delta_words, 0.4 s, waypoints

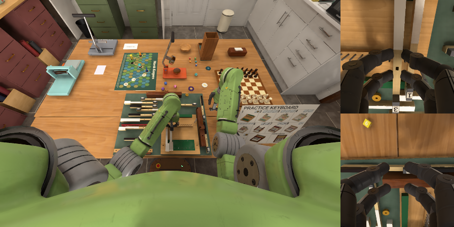R 279 638 379, 0 100 0, 0 0 -100, 21, tips 18 -18 146, 18 18 147, -18 18 147, -18 -18 147. L 4 691 275, 0 100 0, -100 0 -1, 7, tips 18 12 146, 18 -11 146, -18 -12 146, -18 11 147. Base. Head 0 63. Camera 1571, 0 89 45, 100 0 0

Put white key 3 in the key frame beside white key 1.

R right 0 open 1t500500500i500500500m500500500r500500500 L down 11 cw 1 close 7t500484493i500522490m500524488r500475487 B500500500 E500499
